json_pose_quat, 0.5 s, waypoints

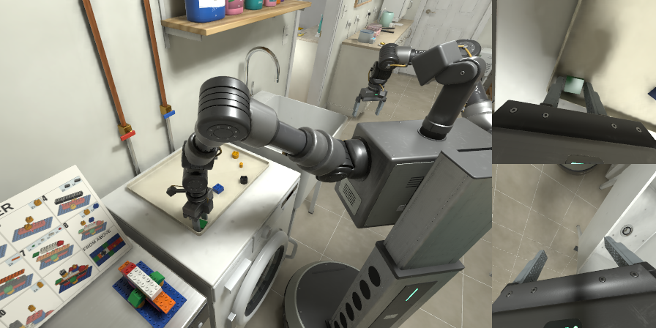R 576 -173 142, 0 0 -100, 0 100 0, 110. L 109 643 18, 0 0 -100, 86 -51 0, 40. Base. Camera -460 598 733, 76 -14 -63, -15 -99 3
{"right": {"position": [0.576, -0.173, 0.142], "rotation": [0.000, 0.000, -1.000, 0.000], "gripper": 0.110}, "left": {"position": [0.109, 0.643, 0.018], "rotation": [0.000, 0.870, 0.493, 0.001], "gripper": 0.040}, "base": [0.000, 0.000, 0.000]}

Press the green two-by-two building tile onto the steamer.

{"left": {"position": [0.109, 0.643, 0.017], "gripper": 0.000}}
